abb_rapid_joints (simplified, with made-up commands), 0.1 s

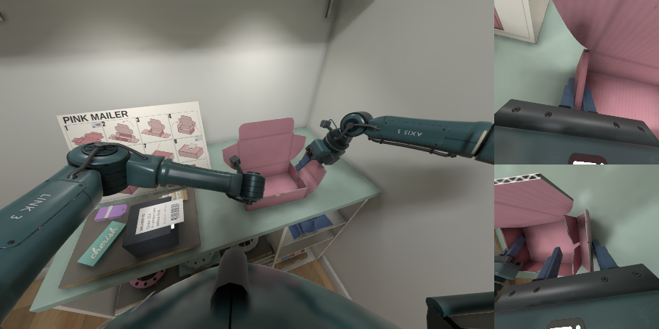R joints 97 56 -110 93 -75 54 17, 524 -245 89, 19 36 -91, 28 -91 -30, 58. L joints 80 8 -108 95 -141 84 -70, 499 -9 24, 63 12 -77, 19 -98 0, 9. Torso joints 361. Base. Camera 111 -5 495, 73 -5 -68, -7 -100 0
T_ROB_R: MoveAbsJ [96.5,56.2,-109.6,93.4,-74.5,54.3,16.6], v10, fine, tool0;
T_ROB_R: g_MoveTo 57.5;
T_ROB_L: MoveAbsJ [80.1,7.6,-107.5,95.2,-141.2,83.9,-69.8], v10, fine, tool0;
T_ROB_L: g_MoveTo 9.4;
Set_torso [361.0];
Set_base [0.0,0.0,0.0];

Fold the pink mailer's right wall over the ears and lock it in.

T_ROB_R: MoveAbsJ [96.6,56.4,-109.5,93.7,-74.7,54.0,16.7], v20, fine, tool0;
T_ROB_R: g_MoveTo 57.3;
T_ROB_L: MoveAbsJ [79.3,6.7,-108.8,94.3,-143.0,84.1,-68.6], v60, fine, tool0;
T_ROB_L: g_MoveTo 8.9;
Set_base [-0.1,-0.1,0.0];
